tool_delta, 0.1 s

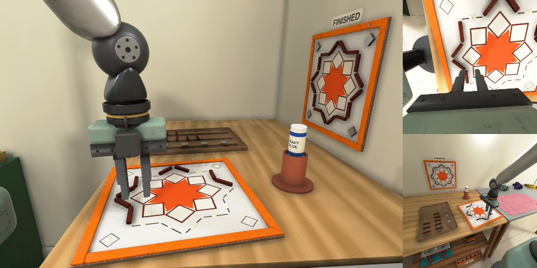R -113 203 346, 0 100 0, 98 0 19, 24. Base. Camera 1024, 0 29 96, 100 1 0

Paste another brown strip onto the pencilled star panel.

R542520493500500500500 B500500500
